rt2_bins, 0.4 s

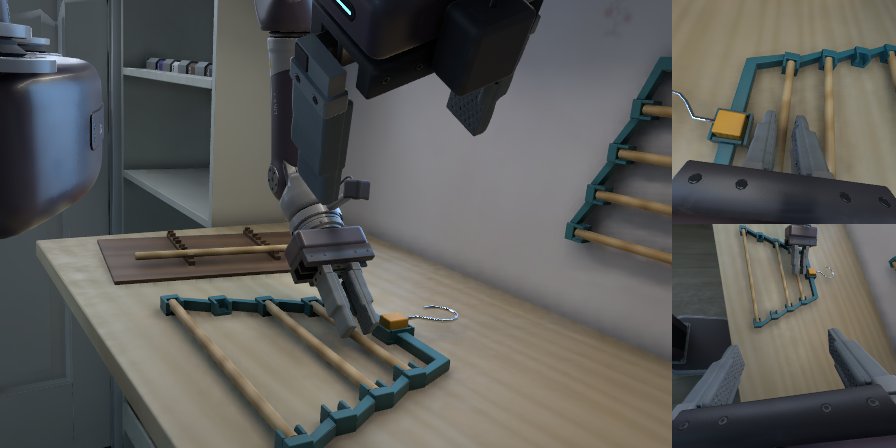R 303 -194 280, 23 64 -73, 92 10 37, 94. L 441 131 29, 12 -76 -64, -99 -15 0, 21. Base. Camera 131 -526 315, 37 90 -23, 93 -37 7

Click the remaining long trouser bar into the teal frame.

0 128 128 128 128 128 128 0 123 156 168 129 127 160 199 128 128 128
